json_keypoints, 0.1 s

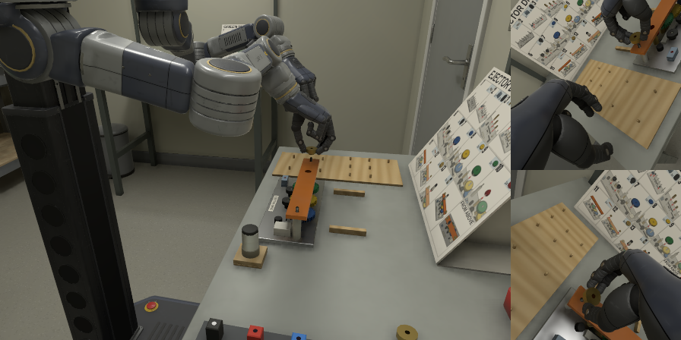R 468 115 101, 0 0 -100, 99 17 0, 19, tips 16 30 124, 23 64 125, 7 64 125, -11 43 56, -22 41 51. L 404 311 137, 0 -1 -100, -87 50 -1, 47, tips 15 -16 124, 23 -78 125, 6 -78 125, -10 -40 66, -21 -39 60. Base. Camera 545 -718 426, -22 88 -42, 97 24 -2
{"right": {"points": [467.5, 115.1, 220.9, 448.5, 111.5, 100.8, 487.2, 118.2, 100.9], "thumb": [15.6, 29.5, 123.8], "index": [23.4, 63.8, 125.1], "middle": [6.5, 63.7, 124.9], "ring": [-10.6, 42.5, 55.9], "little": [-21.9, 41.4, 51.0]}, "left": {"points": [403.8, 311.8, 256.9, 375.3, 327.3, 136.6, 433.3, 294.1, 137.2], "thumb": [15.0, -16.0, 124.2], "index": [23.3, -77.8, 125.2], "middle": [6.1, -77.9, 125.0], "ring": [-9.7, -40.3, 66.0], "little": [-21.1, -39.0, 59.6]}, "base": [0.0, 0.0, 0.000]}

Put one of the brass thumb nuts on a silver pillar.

{"right": {"points": [467.5, 116.0, 218.2, 455.8, 113.8, 98.2, 479.8, 118.0, 98.2], "thumb": [16.5, 41.2, 120.3], "index": [22.5, 58.0, 123.5], "middle": [6.4, 57.8, 122.8], "ring": [-10.7, 42.4, 56.0], "little": [-21.1, 40.6, 51.7]}, "left": {"points": [403.8, 311.8, 256.9, 375.2, 327.4, 136.6, 433.4, 294.1, 137.2], "thumb": [15.1, -15.8, 124.2], "index": [23.4, -77.2, 125.2], "middle": [6.1, -77.2, 125.0], "ring": [-9.8, -40.3, 66.0], "little": [-20.9, -38.9, 59.7]}, "base": [0.0, 0.1, 0.000]}
